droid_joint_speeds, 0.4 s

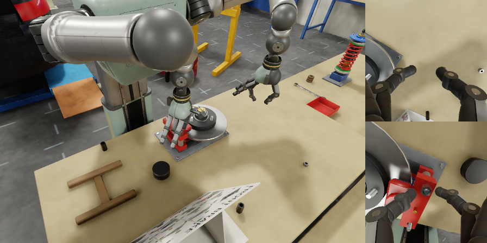R joints 105 -7 -111 131 -63 -3 -63, 245 27 127, 0 -1 -100, 30 -95 1, 29, tips 0 -25 144, 23 101 131, 0 22 146, -23 97 134. L joints 126 69 -130 133 -79 5 -6, 377 343 194, 0 2 -100, 92 40 0, 31, tips 0 25 145, 23 -102 129, 0 -23 147, -23 -103 129. Torso joints 798. Base. Camera 686 -373 707, -54 50 -67, 67 74 1

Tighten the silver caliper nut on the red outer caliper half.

[0.11, -0.04, -0.08, 0.01, 0.16, 0.00, -2.22, 0.77, 0.000, 0.000, 0.000, 0.000, 0.002, -0.002, 0.000, 0.000, 0.000, 0.000, -0.006, 0.005, 0.00, 0.00, 0.00, 0.00, 0.00, 0.00, 0.00, 0.75, 0.000, 0.000, 0.000, 0.000, 0.000, 0.000, 0.000, 0.000, 0.000, 0.000, 0.000, 0.000, -0.002, 0.000, 0.000, 0.000]
